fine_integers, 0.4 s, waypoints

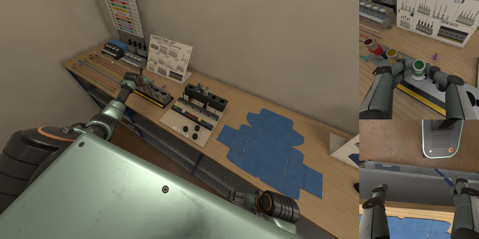R 226 -257 47, 1 0 -100, 1 100 0, 126, tips 0 -75 146, 12 74 147, -12 74 147. L 685 546 149, 73 20 -65, 25 -97 -2, 18, tips 0 18 145, 12 -16 146, -12 -19 147. Base. Head 24 57. Camera 117 30 737, 50 23 -84, 41 -91 0
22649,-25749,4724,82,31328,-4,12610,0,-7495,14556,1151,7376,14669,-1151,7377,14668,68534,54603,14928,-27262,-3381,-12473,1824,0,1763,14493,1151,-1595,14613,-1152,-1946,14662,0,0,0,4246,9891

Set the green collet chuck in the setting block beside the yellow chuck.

22618,-25785,4717,82,31324,4,12610,0,-7487,14559,1152,7360,14675,-1152,7361,14675,68427,54544,14256,-27278,-3393,-12450,336,0,141,13837,1151,-429,14174,-1151,-507,14174,-4,1,4,4231,9891
